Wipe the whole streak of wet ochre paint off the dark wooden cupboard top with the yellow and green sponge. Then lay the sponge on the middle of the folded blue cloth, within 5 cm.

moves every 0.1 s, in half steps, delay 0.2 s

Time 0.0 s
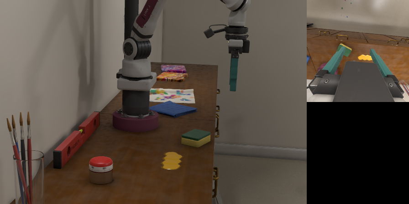C514 R562579609500600500486500401080

hold
R495506505500494500500
R488514514500484500500
R478524524500470500500
R470536536500458500500
R462546546500448500500
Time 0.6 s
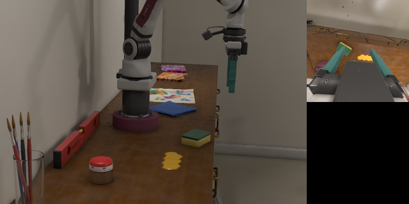C514 R560581611501600500495500400080

R454550551500440502500
R453552553500436502500
R453554553500436500500
R453552553502438500500
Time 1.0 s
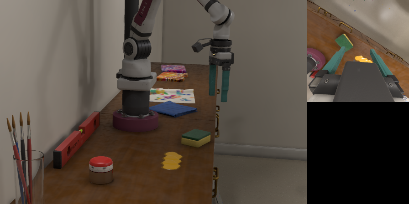C514 R551592621500600500535499406080

R454550551502440502500
R463548543500450502500
R473550531500464502500
R483548519500478502500
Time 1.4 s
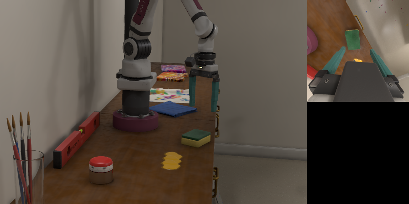C514 R542603632501600500573500432080

R492544510500490500500
R496532503
R498514500500500500500
hold
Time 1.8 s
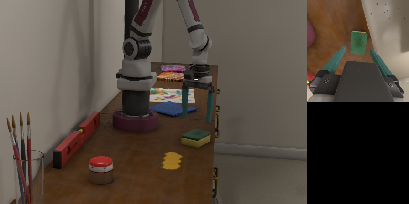C514 R539613636500600500582500443080

hold
R502522500
R504546499
R504556499
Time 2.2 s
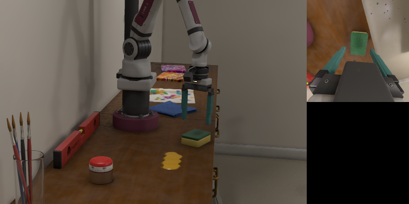C514 R539615636500600500582500443080

R502556500
R500552500
R500542500
R500522500
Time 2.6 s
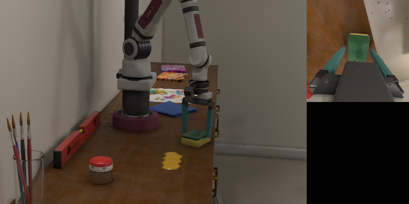C514 R539627636500600500582500443080

R500506500
hold
R500500500500500500464
hold
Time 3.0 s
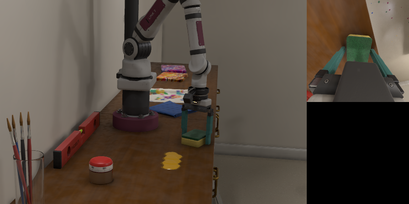C514 R539631636500600500582500443080

hold
hold
hold
hold
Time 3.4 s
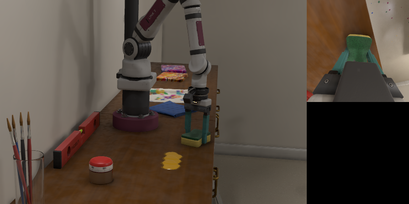C514 R539631636500600500582500443047

hold
hold
R500476498
R497452494500504500500
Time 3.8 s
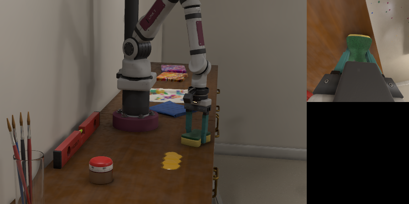C514 R539631636500600500582500443046

R490448488500516500500
R484456481500528500500
R474474468500544500500
R463492456500558502500
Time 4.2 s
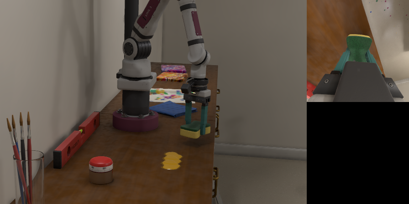C514 R538622634500600500577499437046

R458500449500566502500
R455500445500570502500
R456500447500572502500
R458500449498568502500
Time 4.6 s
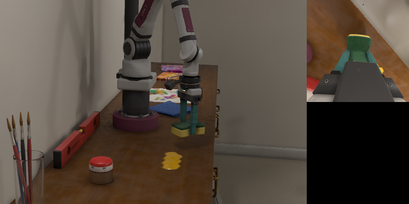C514 R530620624501600500544500410046

R463504456498558502500
R472510467498544502500
R484520479498526502500
R492530489498514500500
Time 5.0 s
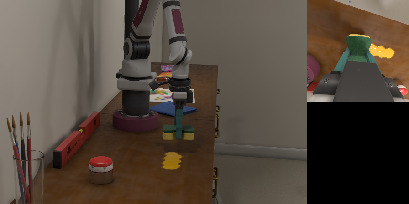C514 R522621614501600501499501400046

R495522497
hold
hold
hold
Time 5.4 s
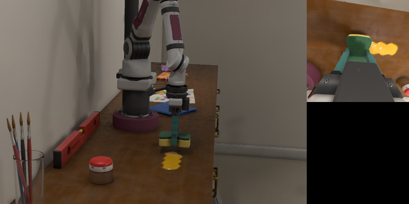C514 R520625612500600500489500401046

R500514500
R498530500
R498536502
R498530500
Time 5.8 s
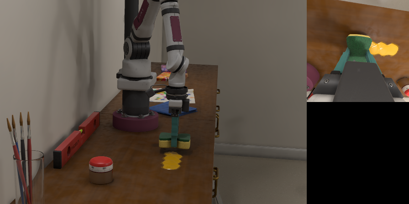C514 R520627612500600500489500401046

R498518490
R496506480
R497504474
R497504474
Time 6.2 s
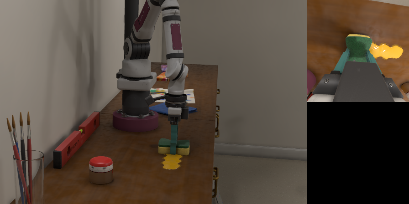C514 R519632611500600501489501401046

R497504472
R497504472
R497504472
R497504472
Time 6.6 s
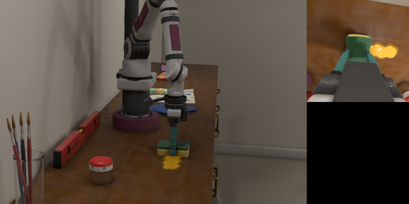C514 R519632606500600501489501401046

R497504472
R497504472
R497504472
R497504472
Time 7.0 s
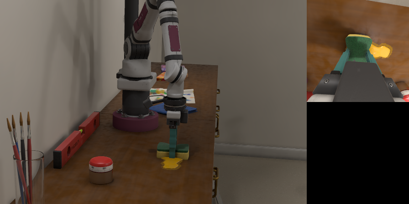C514 R518632601500600501489501401046

R499504472
R497504472
R497504472
R497504470
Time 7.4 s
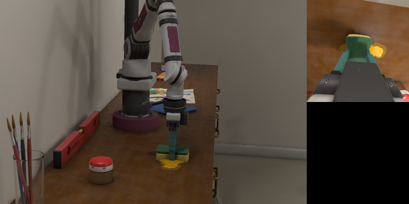C514 R518632596500600501489501401046

R497504472
R497504472
R497504470
R497504472
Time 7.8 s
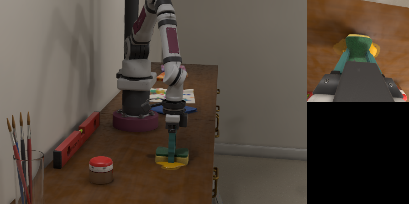C514 R517632590500600501489501401046

R497504474
R497502474
R498488480
R499474486
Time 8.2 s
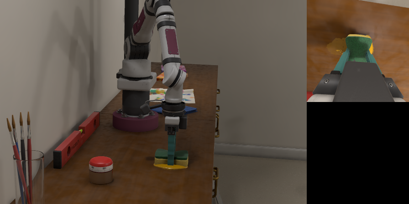C514 R516632585500600501489501401046

R498474476
R495486464
R496500458
R497510462
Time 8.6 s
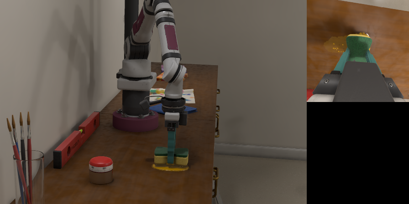C514 R516628580500600500489500401046

R498522476
R498528488
R499518484
R498506478
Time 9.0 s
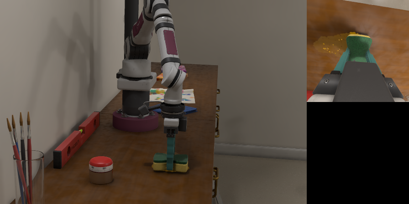C514 R515631574500600501489501401046

R495504485
R494504499
R495504515
R495504529
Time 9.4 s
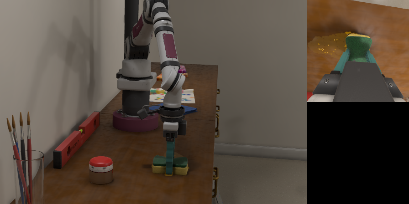C514 R515632571500600501489501401046

R502504534
R510502531
R513502514
R512502498
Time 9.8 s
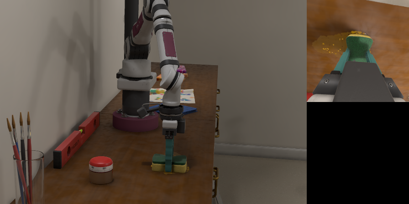C514 R515632576500600499489499401046

R507502482
R503502471
R494502469
R489502476
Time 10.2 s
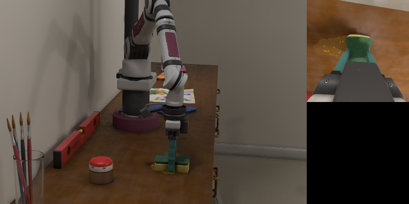C514 R517632575500600500489500401046

R488502492
R489502506
R492502522
R498502533
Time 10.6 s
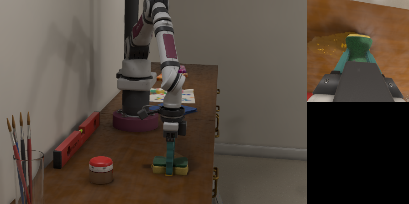C514 R515632571500600500489500401046

R506502533
R511502524
R514502508
R513502494
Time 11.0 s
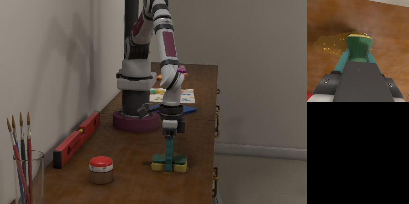C514 R515632577500600499489499401046

R506502479
R500502467
R492502469
R488502480
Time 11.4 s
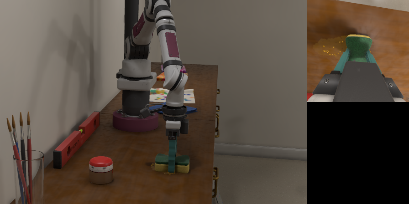C514 R517632574500600500489500401046

R492502499
R499502514
R502502524
R503502528
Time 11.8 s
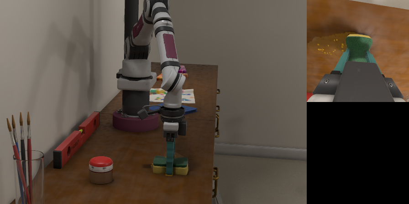C514 R515632572500600500489500401046

R503502528
R503502528
R503502530
R503502530
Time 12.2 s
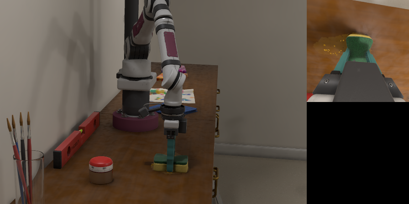C514 R516632577500600499489499401046

R505502530
R508502533
R510502541
R509502547
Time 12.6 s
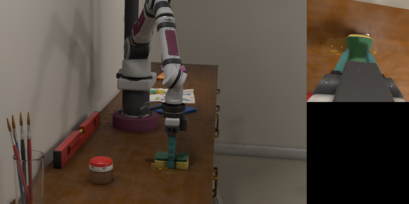C514 R517632582500600499489499401046

R507502552
R506502556
R504502556
R504502556
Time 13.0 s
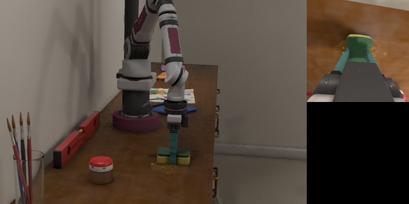C514 R519632592500600499489499401046

R507502558
R506502556
R505502552
R504502544
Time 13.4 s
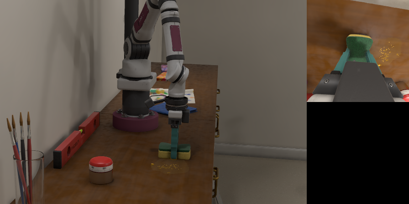C514 R520632604500600499489499401046

R501502528
R500502512
hold
hold
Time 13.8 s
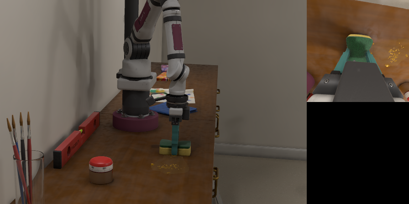C514 R520632611500600499489499401046

hold
hold
hold
hold
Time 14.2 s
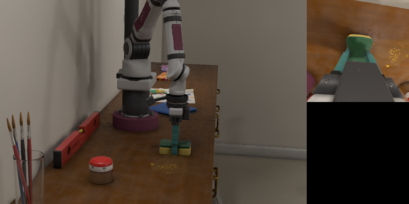C514 R520632611500600499489499401046

hold
R483502505
R466504504
R465504488
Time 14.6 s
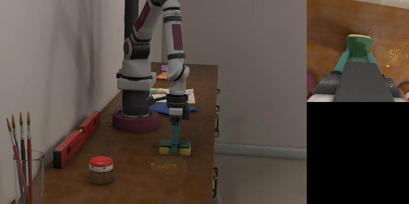C514 R520632611500600499489500401046

R472504471
R482504455
R488504445
R491504439
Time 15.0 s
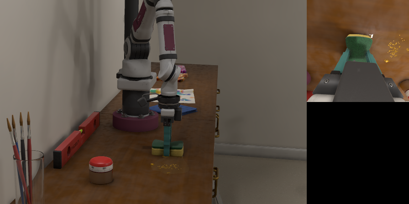C514 R514632607501600500489500401045

R493506438
R494506444
R493504450
R500500500500500500500
